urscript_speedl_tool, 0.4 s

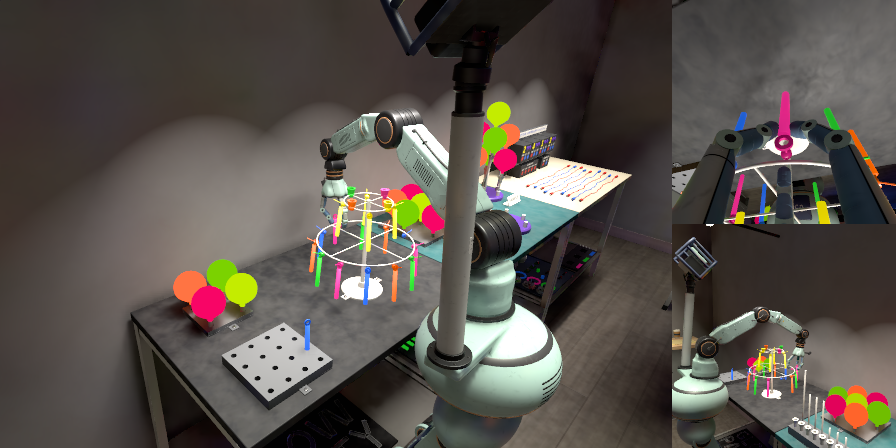R 25 624 1387, 7 99 -13, 99 -8 -6, 43, tips 0 -14 147, 13 7 147, -52 30 147. Base. Camera 1579, 2 42 91, 100 -4 0

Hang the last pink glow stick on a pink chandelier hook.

speedl(in_tool([-0.034, 0.023, 0.029, 0.07, -0.02, 0.06]), a=5)
rq_move(204)
set_thumb([0.000, 0.000, 0.000])
set_index([0.000, 0.000, 0.000])
set_middle([0.000, 0.000, 0.000])
set_base([0.000, 0.000, 0.000])
